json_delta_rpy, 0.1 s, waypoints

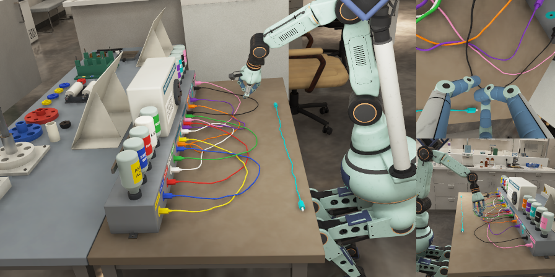R 436 -173 99, 26 -37 -89, -6 -93 37, 17, tips 0 -19 146, -10 -6 127, -17 10 146. Base. Camera 381 1470 767, 12 -87 -47, -99 -9 -9

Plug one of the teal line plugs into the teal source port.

{"arm": {"position": {"x": -27.0, "y": -8.9, "z": -1.8}, "rotation": {"roll": 0.4, "pitch": -4.1, "yaw": -12.8}, "thumb": {"thumb_x": 0.0, "thumb_y": -0.2, "thumb_z": 0.0}, "index": {"index_x": -0.2, "index_y": -0.1, "index_z": -0.2}, "middle": {"middle_x": -0.3, "middle_y": 0.1, "middle_z": 0.1}}, "base": {"forward": 0.2, "left": 0.1, "turn_left": 0.0}}
